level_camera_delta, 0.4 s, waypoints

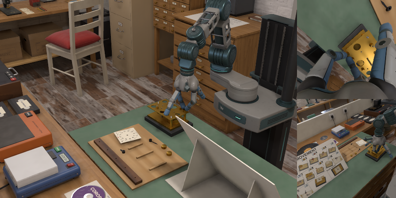R 156 800 1430, -1 100 0, -65 0 76, 2, tips 0 -11 157, 115 0 145, 0 10 158, -116 0 145. Base. Camera 1725, 0 47 88, 100 1 0

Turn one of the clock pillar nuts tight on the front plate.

R500504501500539500498t500526482i491500506m500462468r511500507 B500500500
